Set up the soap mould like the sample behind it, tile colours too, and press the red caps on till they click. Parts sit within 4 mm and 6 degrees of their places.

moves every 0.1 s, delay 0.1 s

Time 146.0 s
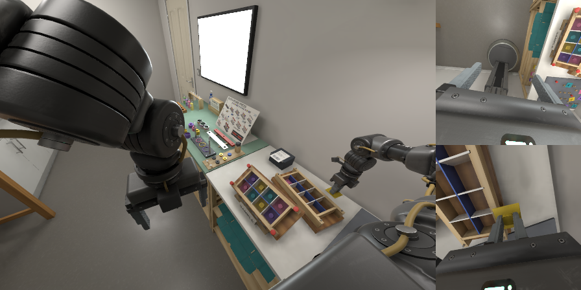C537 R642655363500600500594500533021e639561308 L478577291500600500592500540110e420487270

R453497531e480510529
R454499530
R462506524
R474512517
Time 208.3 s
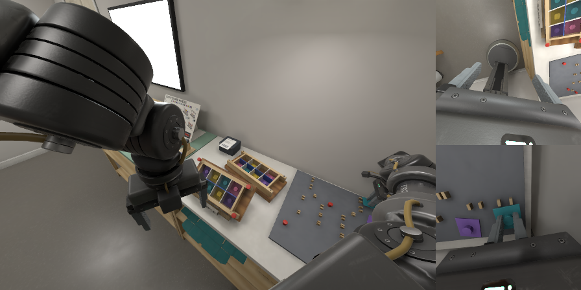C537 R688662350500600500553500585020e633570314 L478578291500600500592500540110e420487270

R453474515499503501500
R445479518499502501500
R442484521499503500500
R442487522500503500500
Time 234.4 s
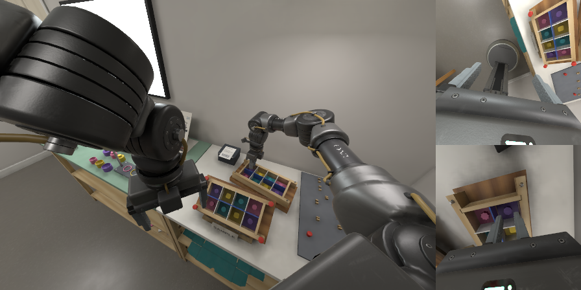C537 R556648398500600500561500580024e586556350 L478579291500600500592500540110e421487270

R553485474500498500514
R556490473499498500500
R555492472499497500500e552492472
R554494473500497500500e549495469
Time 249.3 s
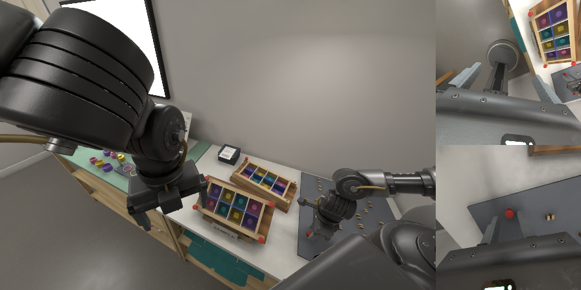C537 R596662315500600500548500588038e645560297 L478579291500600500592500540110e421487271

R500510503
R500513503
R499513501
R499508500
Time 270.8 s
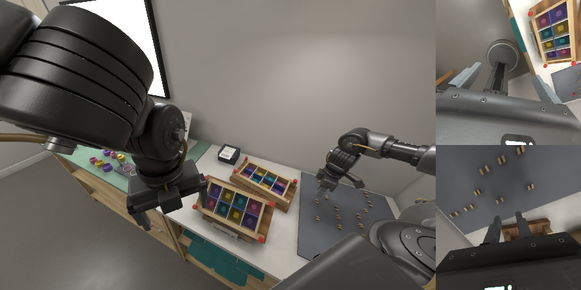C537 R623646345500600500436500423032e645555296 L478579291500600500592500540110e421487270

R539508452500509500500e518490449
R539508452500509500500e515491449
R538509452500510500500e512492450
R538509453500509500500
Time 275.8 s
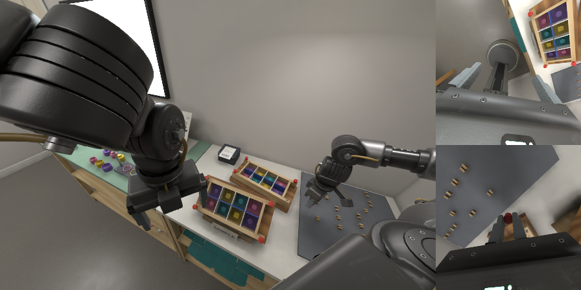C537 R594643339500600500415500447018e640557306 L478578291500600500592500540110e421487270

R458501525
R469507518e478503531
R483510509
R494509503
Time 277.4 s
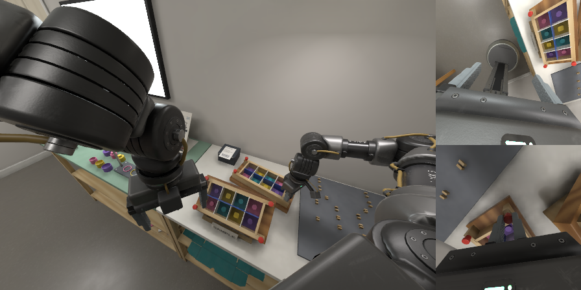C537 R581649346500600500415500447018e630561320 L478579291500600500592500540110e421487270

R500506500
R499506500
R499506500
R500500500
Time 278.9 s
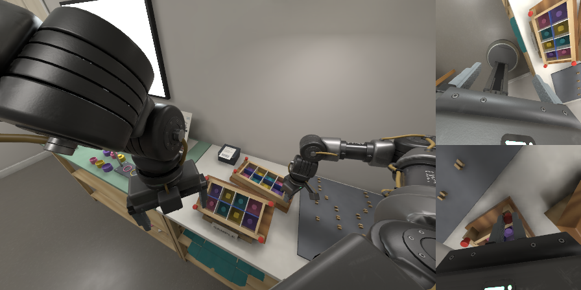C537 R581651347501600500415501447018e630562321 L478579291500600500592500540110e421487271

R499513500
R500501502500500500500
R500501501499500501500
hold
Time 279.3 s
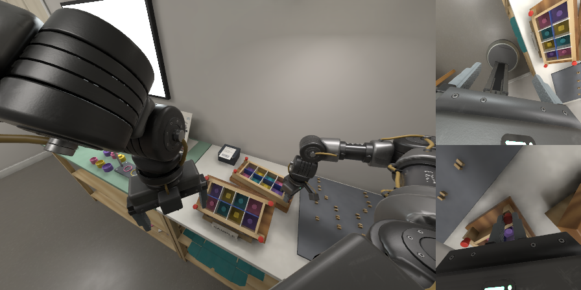C537 R581651347500600500415500447018e630562320 L478579291500600500592500540110e421487270

hold
hold
hold
R499500500500500500514
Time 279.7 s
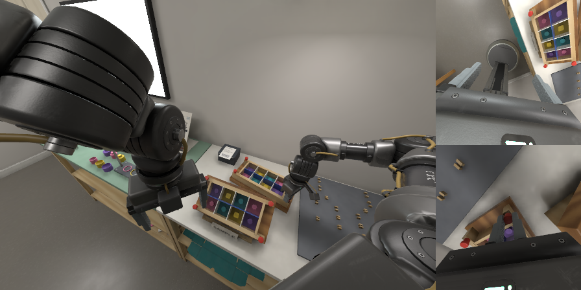C537 R581651347500600500415500447018e630562320 L478579291500600500592500540110e421487271

hold
hold
hold
hold
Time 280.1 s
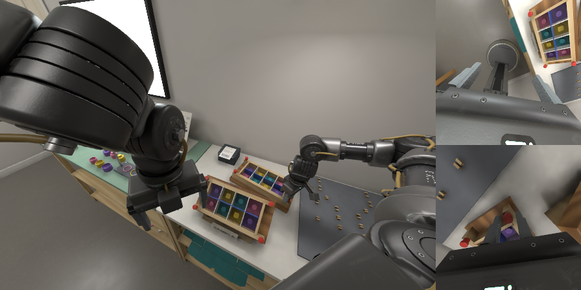C537 R581651347500600500415500447032e630562320 L478579291500600500592500540110e421487270

R500495499
R500487499
R503475502
R507464505500500500540
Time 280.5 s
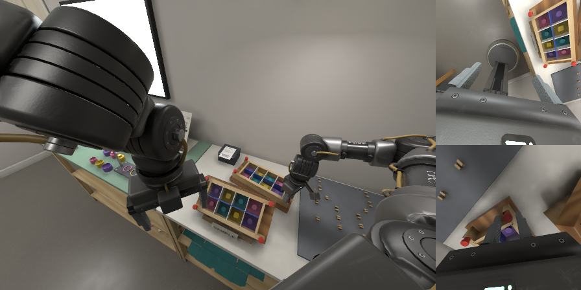C537 R581647346500600500415500447032e631560319 L478579291500600500592500540110e421487270

R511462506500500500540e507484492 Le500499500
R512467507499500500540e506480493 Le499499500
R513474508499500500540e504479494 Le501500500
R513477508e503479494
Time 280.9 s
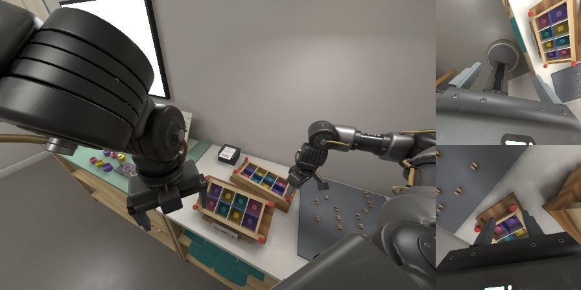C537 R586634349500600500415500447079e633554317 L478579291500600500592500540110e421487271

R512479508e503480494
R511480507e502481495
R508486505e502486496
R504492502
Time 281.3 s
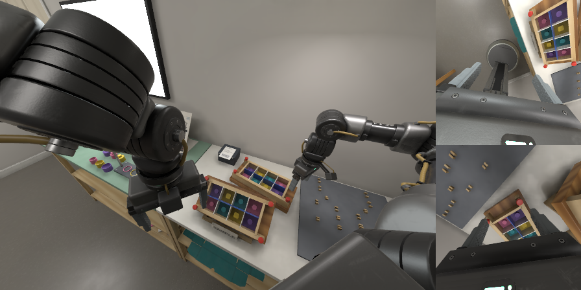C537 R590627352500600500415500447090e634547314 L478579291500600500592500540110e421487270

hold
hold
hold
hold
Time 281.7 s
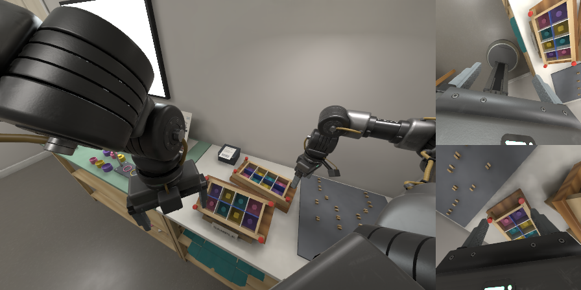C537 R590627352500600500415500447090e634546314 L478579291500600500592500540110e421487270

hold
hold
hold
hold
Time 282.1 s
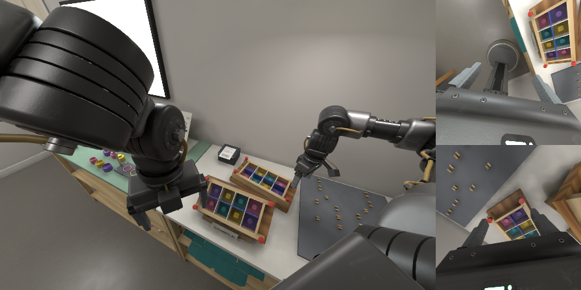C537 R590627352500600500415500447090e634546314 L478579291500600500592500540110e421487270

hold
hold
hold
hold
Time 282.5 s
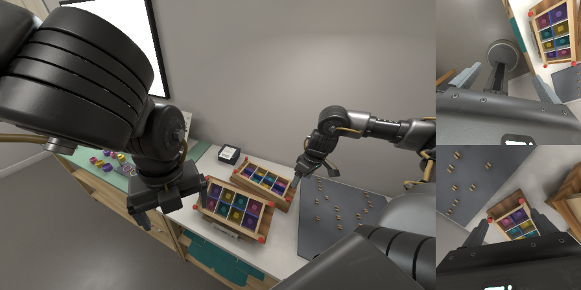C537 R590627352500600500415500447090e634546314 L478579291500600500592500540110e421487270

done
